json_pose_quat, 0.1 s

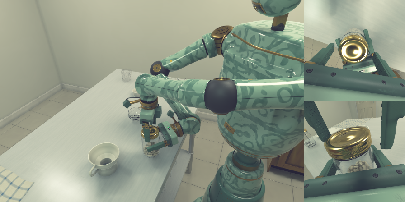R 456 -122 99, 98 -5 -19, -5 -100 0, 76. L 436 -121 159, -1 0 -100, -57 -82 1, 97. Camera 653 512 729, -28 -79 -54, -93 36 -4
{"right": {"position": [0.456, -0.122, 0.099], "rotation": [0.017, 0.770, -0.022, 0.638], "gripper": 0.076}, "left": {"position": [0.436, -0.121, 0.159], "rotation": [0.003, 0.954, -0.298, -0.003], "gripper": 0.097}}

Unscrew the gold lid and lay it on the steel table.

{"right": {"gripper": 0.066}, "left": {"position": [0.436, -0.121, 0.157], "rotation": [0.003, 0.954, -0.298, 0.001], "gripper": 0.057}}
